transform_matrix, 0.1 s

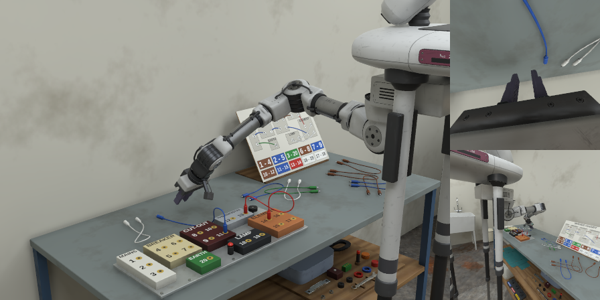R 818 294 67, 62 6 -79, -10 99 0, 26. Base. Camera -552 1342 772, 70 -64 -30, -68 -73 -2
matrix: -0.781 -0.104 0.616 0.818 -0.083 0.995 0.062 0.294 -0.619 -0.003 -0.785 0.067; gripper: 0.026
base: 0.000 0.000 0.000

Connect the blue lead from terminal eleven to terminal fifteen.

matrix: -0.772 -0.095 0.628 0.831 -0.075 0.996 0.057 0.315 -0.631 -0.003 -0.776 0.058
